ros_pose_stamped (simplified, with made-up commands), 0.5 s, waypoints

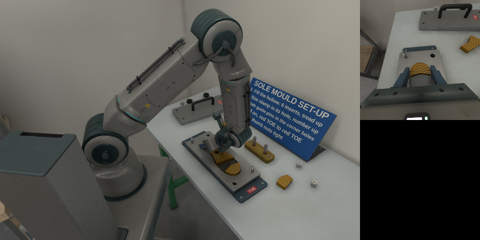R 359 -241 48, 53 50 -69, 68 -73 -1, 55. Base. Camera -366 -315 711, 78 20 -59, 18 -98 -9
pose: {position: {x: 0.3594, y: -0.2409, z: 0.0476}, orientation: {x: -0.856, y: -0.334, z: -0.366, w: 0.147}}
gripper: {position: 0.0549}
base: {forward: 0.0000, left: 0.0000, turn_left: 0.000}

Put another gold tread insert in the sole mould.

pose: {position: {x: 0.3592, y: -0.2409, z: 0.0481}, orientation: {x: -0.857, y: -0.330, z: -0.368, w: 0.145}}
gripper: {position: 0.0699}
base: {forward: -0.0001, left: 0.0000, turn_left: 0.000}
